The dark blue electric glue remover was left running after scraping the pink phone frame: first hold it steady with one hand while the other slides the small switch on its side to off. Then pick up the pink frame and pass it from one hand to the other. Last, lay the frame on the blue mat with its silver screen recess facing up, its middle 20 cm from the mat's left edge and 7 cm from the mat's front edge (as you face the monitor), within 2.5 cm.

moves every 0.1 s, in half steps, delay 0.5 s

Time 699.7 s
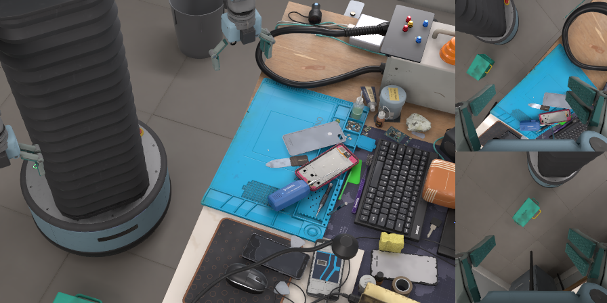C554 R376822470500600500592500539120e353780524 L505811549500600500592500540120e484774602

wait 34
R543482489499496484487 L517486464493514495494
R584462479496492468475 L537470427485528489487
R603450475495490462500 L545460409483536485500
R604446477496490460474 L543456408484536483487
R601438484496490460500 L537448409486538480500
R593434488497490462483 L532444416487538478493
R590428492498490462500 L529438419489540478500
R591422494498490460484 L527432419491542475493
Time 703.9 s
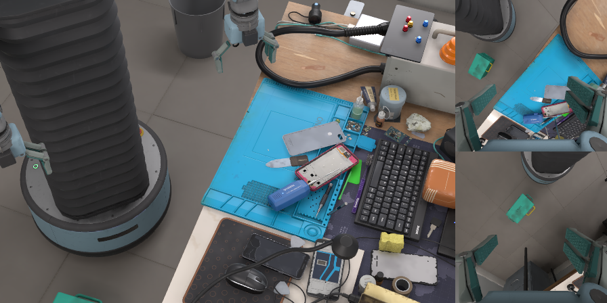C554 R387817468513599498590489543099e357776521 L510807540504600493596498528108e484772592

R587420497498492462500 L523430422493542475500
R584418500500492461484 L522426424497542474494
R578414505500492461500 L516422427498542472500
R575408508500492461485 L511416431500542471493
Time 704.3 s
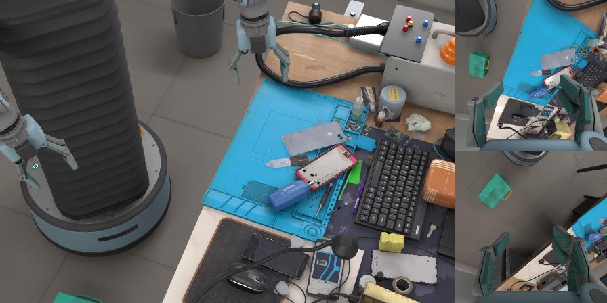C554 R408804464539592498580467550071e362770516 L518796522512598483599488501094e483766576

R569406511501490463500 L506412436502542471500
R568402513503490463484 L502408438504544469494
R562400516503490463500 L499406443506544466500
R559398519505490464484 L498404447506542468494
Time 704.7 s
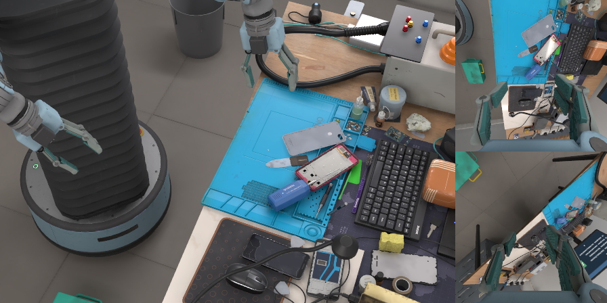C554 R426787464562579502566448554047e366764513 L523782506521595475592472471082e481755563

R553396522505490464500 L495404454508542468500
R548396525506490466485 L493410463510538467500
R542394528506490466500 L493440477506524478500
R536400527508490468500 L496476491
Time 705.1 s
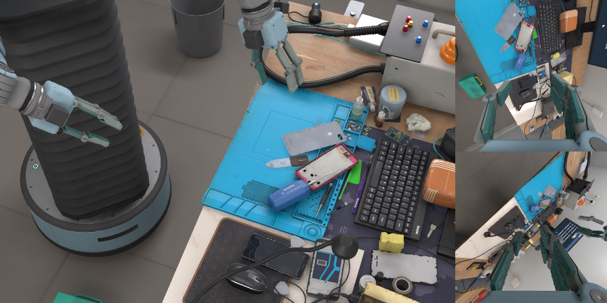C554 R440768466579561507547433557023e370757511 L524764493531590470571457444070e477742552

R524432518506494478500
hold
hold
R500500500500500498500
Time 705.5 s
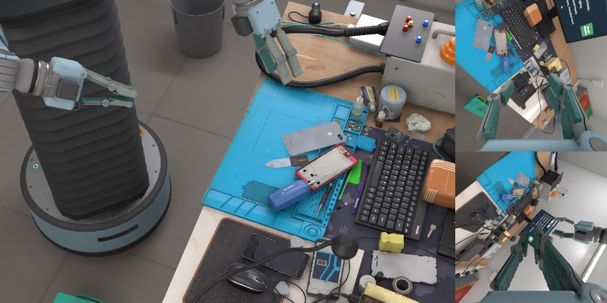C554 R451747471590541515526422557000e373750509 L523746484541585466542450425064e473729546

hold
R498498500
hold
hold
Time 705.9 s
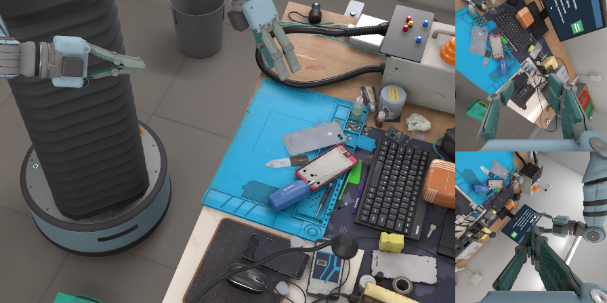C554 R455736474593530519515418555000e374747509 L523744483541584465541449424064e473729546

hold
hold
hold
R500504500 L500504500
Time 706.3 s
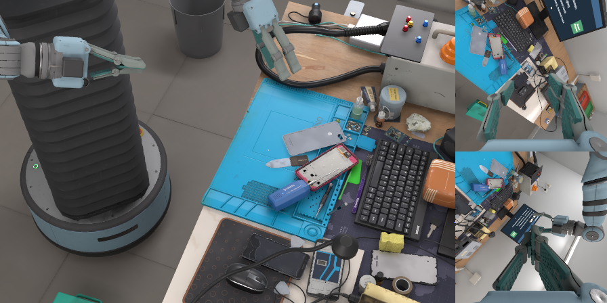C554 R455736474594529519514418555000e374747509 L522744483541584465541449424064e473729546

R500512500e500512500 L500510500e500512500
R500520500e500522500 L500520502e500520500
R500528500e500530500 L498528502e500530500
R500530500e500532500 L500530500e500532500
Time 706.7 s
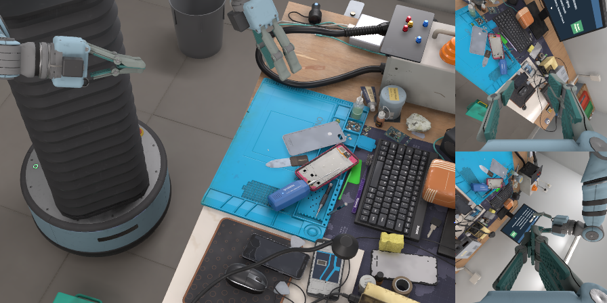C554 R455736474594529519514418555000e374747509 L523744483541584465541449424064e473729546

R500538500e500540500 L500538498e500538500
R498544500e500546500 L500546500e500546500
R498552500e498552502 L498554500e500554500
R500554500e498550502 L500552500e500552500
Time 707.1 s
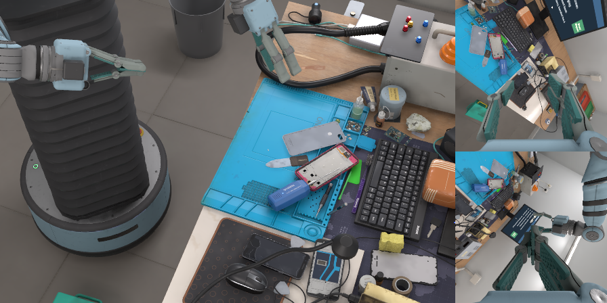C554 R455739474594529519514418555000e374751509 L523748484541584465541449424064e473734546

R500550500e500548502 L500550500e500550500
R500546502e500546500 L500546502e500546500
R500542502e500544500 L498542502e500544500
R500542500e500542500 L498540500e500542500
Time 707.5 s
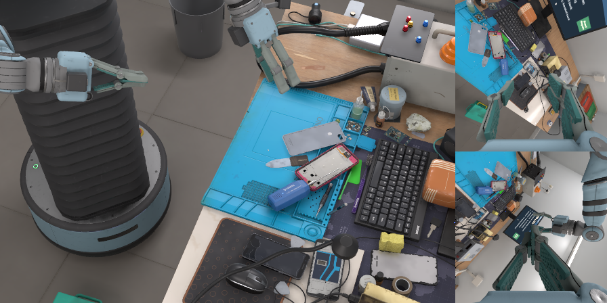C554 R455748474594529519514418555000e374761509 L522757483541584465541449424064e473743546

R498540500e500542498 L500540500e500540498
R498544500e500546500 L500544500e500544500
R500544500e500544500 L500544500e500544500
R500542500e500542500 L500542500e500542500
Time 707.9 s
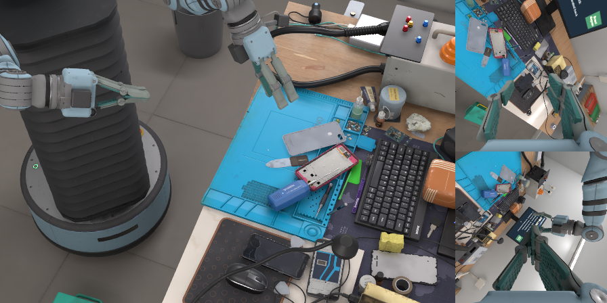C554 R455759474594529519514418555000e374771509 L523768483541584465541449424064e473753546

R500542500e500542500 L500542500e500542500
R500540500e500542500 L498540500e500542500
R500544500e500544500 L498544500e500546500
R500544500e500544500 L500542500e500544500
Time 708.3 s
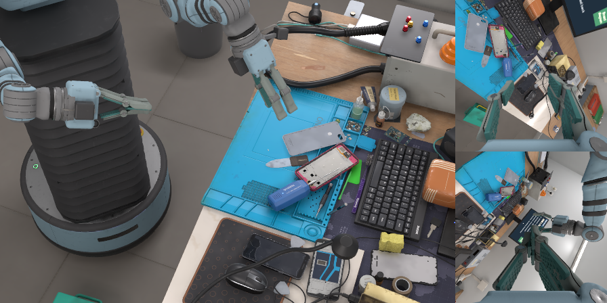C554 R455768474594529519514418555000e374780509 L522777483541584465541449424064e473763546

R498546500e500546500 L500546500e500546500
R498542502e500544500 L500542500e500544500
R500544502e500546500 L500544502e500546500
R500544500e500544500 L500544502e500546500
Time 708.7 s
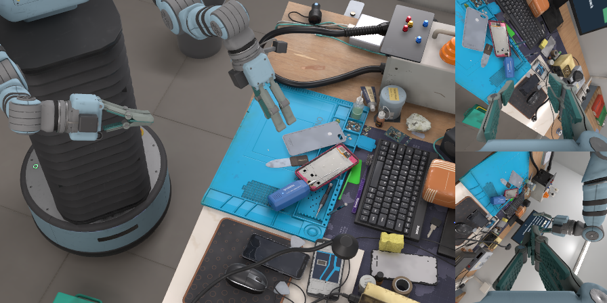C554 R455777474594529519514418555000e374789509 L522785483541584465541449424064e473771546

R500544500e500544500 L500544500e500546500
R500544500e500544500 L500544500e500544500
R500544500e500544500 L498544500e500544500
R500544500e500544500 L498544500e500546500
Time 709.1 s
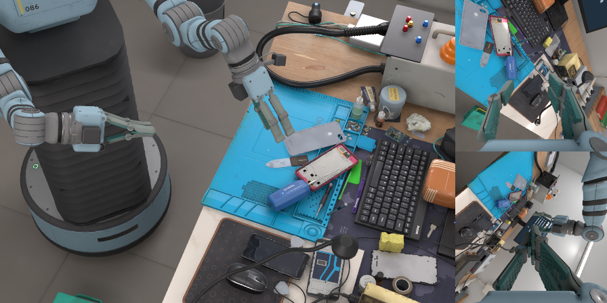C554 R455786474594529519514418555000e374798509 L522795483541584465541449424064e473781546

R498544500e500544500 L500544500e500544500
R498542500e500544500 L500542500e500542500
R500542500e500544500 L500542500e500542500
R500546500e500546500 L498546500e500546500
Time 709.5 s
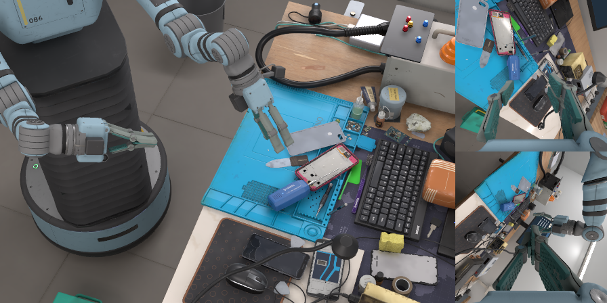C554 R455796474594529519514418555000e374808509 L523804483541584465541449424064e473790546

R500544500e500544500 L500544500e500544500
R500542500e500544500 L500542500e500544500
R500544502e500546500 L500544502e500546500
R500544502e500546500 L500544500e500546500
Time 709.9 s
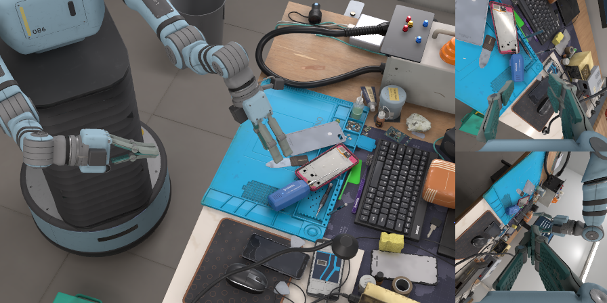C554 R455805474594529519514418555000e374817509 L522813483541584465541449424064e473799546

R500544500e500546500 L500542500e500544500
R498536500e500542498 L500536500e500538498
R498528500e500532498 L498528500e500530498
R500520500e500522500 L498520500e500522500
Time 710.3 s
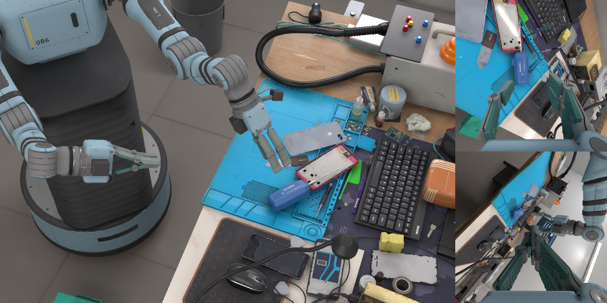C554 R455814474594529519514418555000e374826509 L522823483541584465541449424064e473809546

R500510500 L500510500
hold
hold
hold
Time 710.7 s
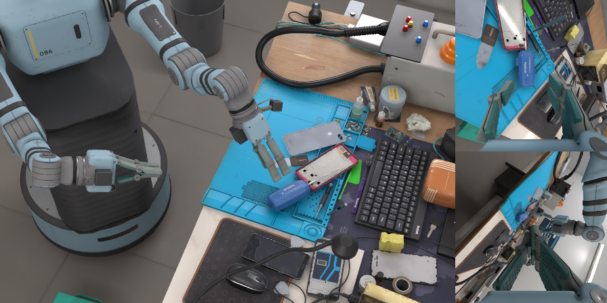C554 R455822474594529519514418555000e374835509 L523831483541584465541449424064e473817546

hold
R500502500
hold
hold
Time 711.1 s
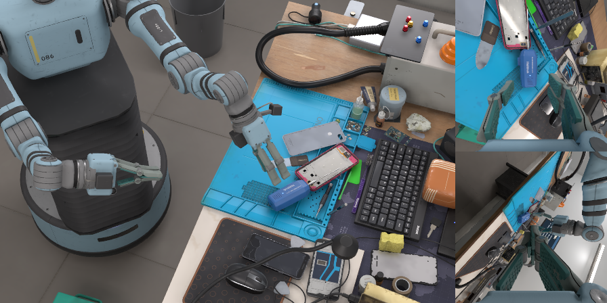C554 R455824474594529519514418555000e374836509 L523833483541584465541449424064e473818546

hold
hold
hold
hold
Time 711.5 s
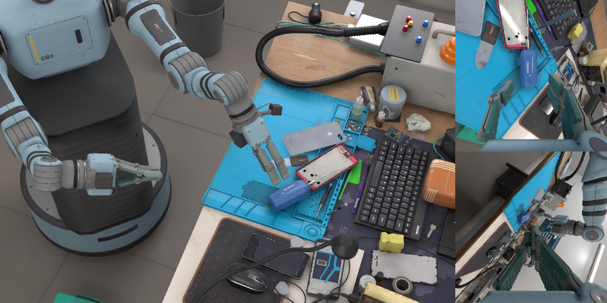C554 R455824474594529519514418555000e374836509 L523833483541584465541449424064e473818546

hold
hold
hold
hold
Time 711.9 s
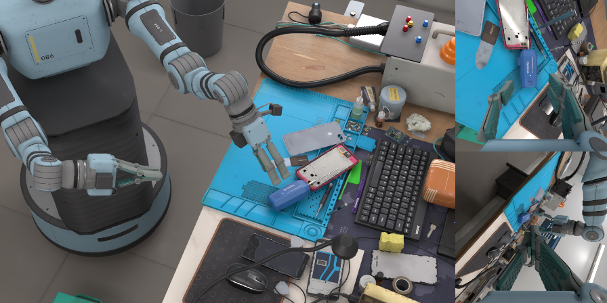C554 R455824474594529519514418555000e374836509 L523833483541584465541449424064e473818546

hold
hold
hold
hold
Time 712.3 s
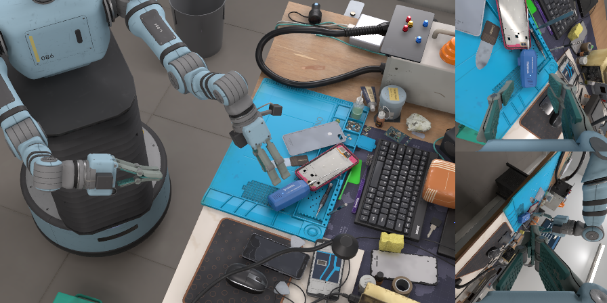C554 R455824474594529519514418555000e374836509 L523833483541584465541449424064e473818546

hold
hold
hold
hold
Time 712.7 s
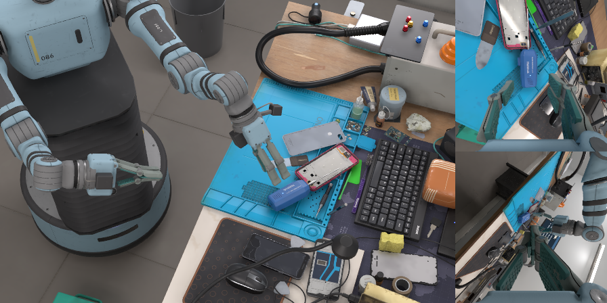C554 R455824474594529519514418555000e374836509 L523833483541584465541449424064e473818546

hold
hold
hold
hold
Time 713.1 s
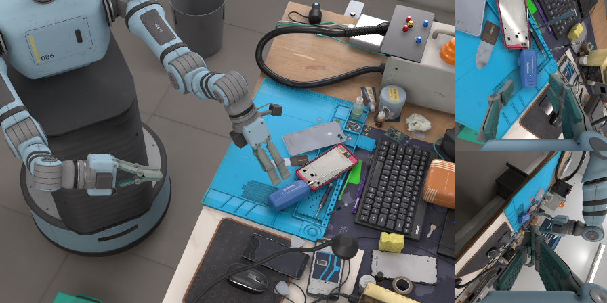C554 R455824474594529519514418555000e374836509 L523833483541584465541449424064e473818546

hold
hold
hold
hold
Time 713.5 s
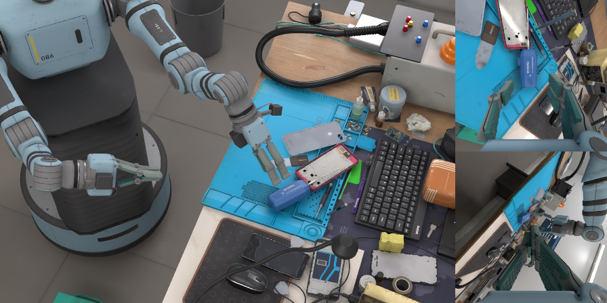C554 R455824474594529519514418555000e374836509 L523833483541584465541449424064e473818546

hold
hold
hold
hold
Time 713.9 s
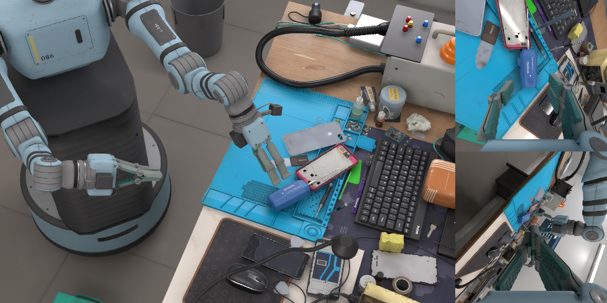C554 R455824474594529519514418555000e374836509 L523833483541584465541449424064e473818546

hold
hold
hold
hold
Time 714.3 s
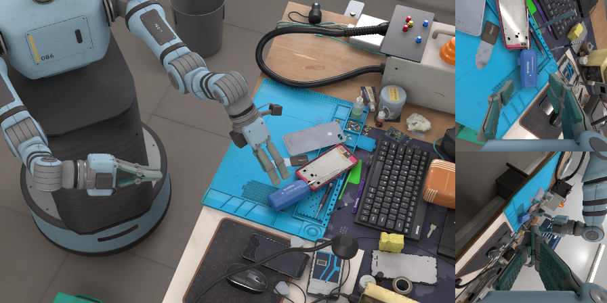C554 R455824474594529519514418555000e374836509 L523833483541584465541449424064e473818546

hold
hold
hold
hold
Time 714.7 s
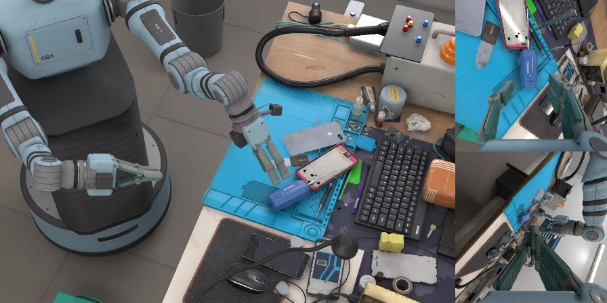C554 R455824474594529519514418555000e374836509 L523833483541584465541449424064e473818546

hold
hold
hold
hold
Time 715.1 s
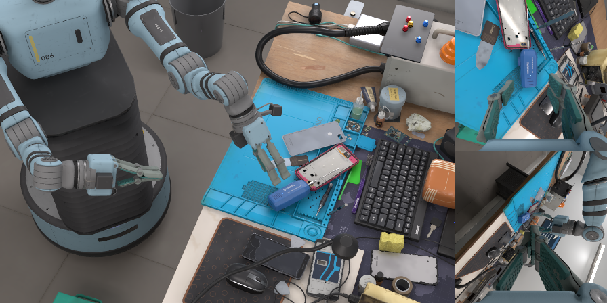C554 R455824474594529519514418555000e374836509 L523833483541584465541449424064e473818546

hold
hold
hold
hold
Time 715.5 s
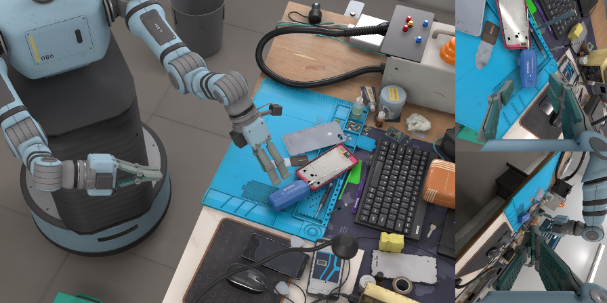C554 R455824474594529519514418555000e374836509 L523833483541584465541449424064e473818546

L511532492502500498497
L523564483502498498495
L527570480
L525556483
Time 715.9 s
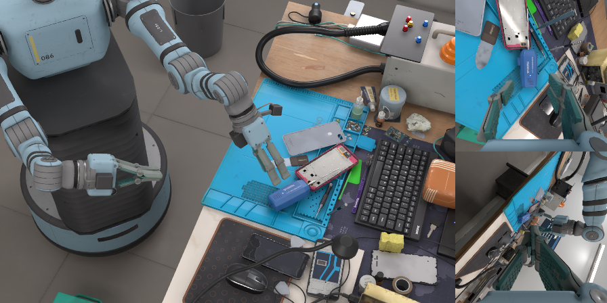C554 R455824474594529519514418555000e374836509 L523833483541584465541449424064e473818546

L520542486500500498500
L516532487
L510518490
hold
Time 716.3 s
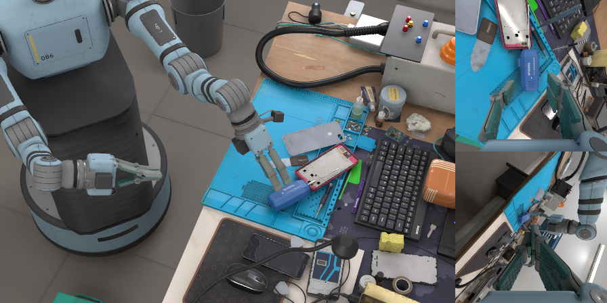C554 R455824474594529519514418555000e374836509 L526842481542584467541450424059e473819546

R504504497
L505510495498500498460
L505510495498500498460
L505510495498500498460
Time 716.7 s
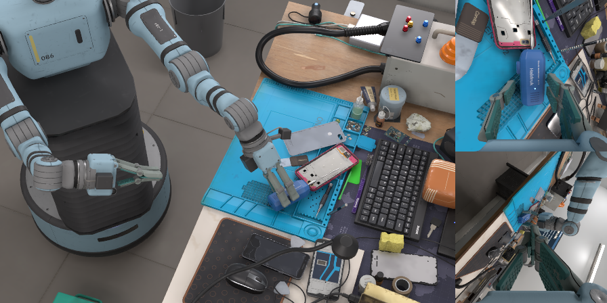C554 R455824474594529519514418556000e374836509 L529849478542584467541450424059e473815546

L505510495500500500460
L505510495500500500490
L505510495498500498490
L505510495498500498490
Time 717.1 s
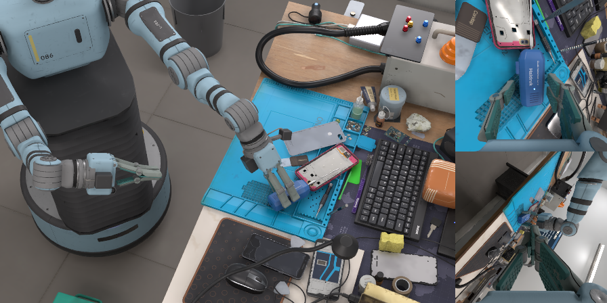C554 R455824474594529519514418556000e374836509 L529849479542584467541450424054e473815546

hold
hold
hold
hold
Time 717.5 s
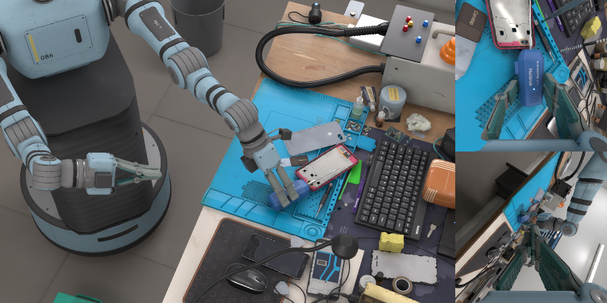C554 R455824474594529519514418556000e374836509 L529849478542584467541450424047e473815546

hold
hold
hold
hold
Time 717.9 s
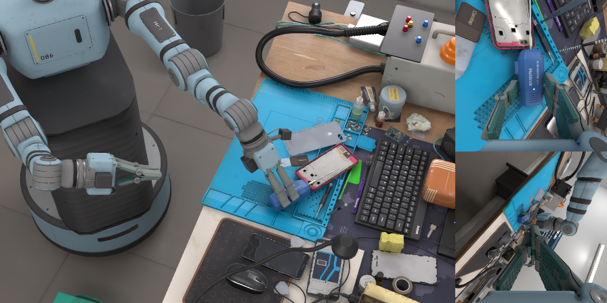C554 R455824474594529519514418556000e374836509 L529849478543584467541449424047e473816546

hold
hold
hold
hold
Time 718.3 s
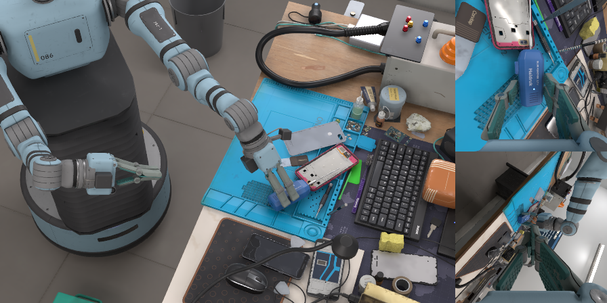C554 R455824474594529519514418556000e374836509 L529849478543584467540449424047e473816546

hold
hold
hold
hold
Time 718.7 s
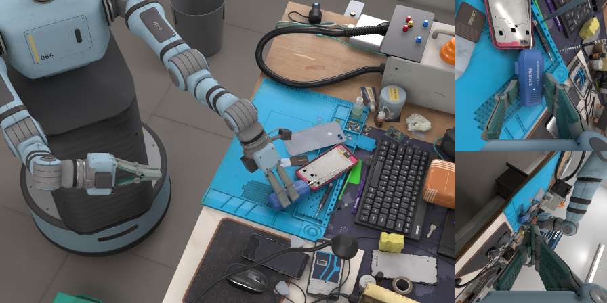C554 R455824474594529519514418556000e374836509 L529849478543584467540449424047e473816546

hold
hold
hold
hold
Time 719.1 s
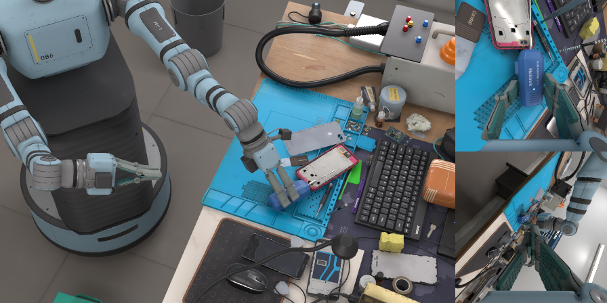C554 R455824474594529519514418556000e374836509 L529849478543584467540449424047e473816546

hold
hold
hold
hold
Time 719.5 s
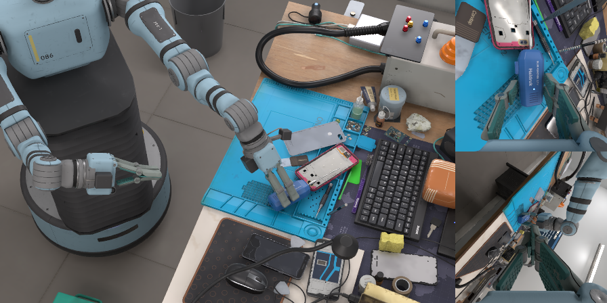C554 R455824474594529519514418556000e374836509 L529849478543584467540449424047e473816546

hold
hold
hold
hold
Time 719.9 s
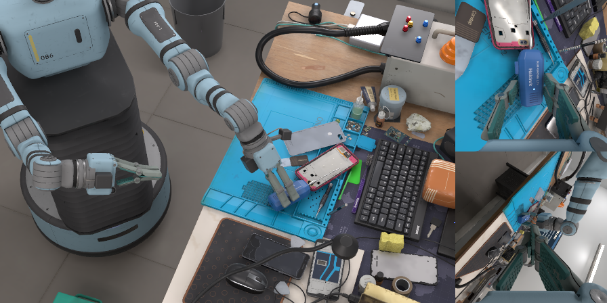C554 R455824474594529519514418556000e374836509 L529849478543584467540449424047e473816546

hold
hold
hold
hold
